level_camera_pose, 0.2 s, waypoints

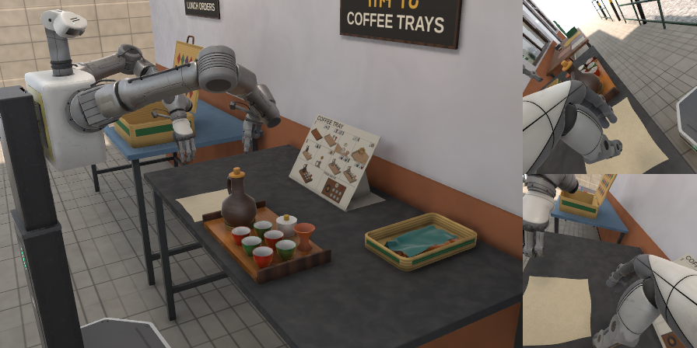R -78 564 1772, -24 97 3, 5 -2 100, 77, tips 11 4 134, 26 98 136, 7 97 136, -11 43 71. L -330 644 1895, 0 100 0, -42 0 91, 28, tips 15 -29 134, 25 -73 135, 7 -73 135, -11 -73 131. Base. Camera 828, -1 36 93, 100 4 0
R480641693476597503505498600077t500500500i500500500m500500500r500500500 L418661724500600500458500591028t500500500i500500500m500500500r500500500 B500500500

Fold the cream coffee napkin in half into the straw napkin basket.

R475644703483598501493497600077 L417664723
